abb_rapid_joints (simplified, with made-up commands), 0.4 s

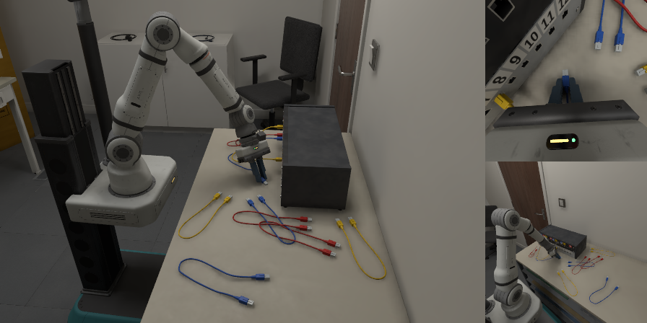R joints -18 20 128 -56 30 111, 517 49 15, 34 -33 -88, -69 -72 0, 13. Torso joints 370. Base. Camera 629 -1067 745, -13 85 -51, 99 15 -1
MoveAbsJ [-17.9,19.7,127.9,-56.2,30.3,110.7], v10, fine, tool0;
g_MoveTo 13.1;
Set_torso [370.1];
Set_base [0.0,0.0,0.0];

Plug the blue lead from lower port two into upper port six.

MoveAbsJ [-17.9,16.8,127.9,-53.4,30.9,105.4], v30, fine, tool0;
g_MoveTo 0.4;
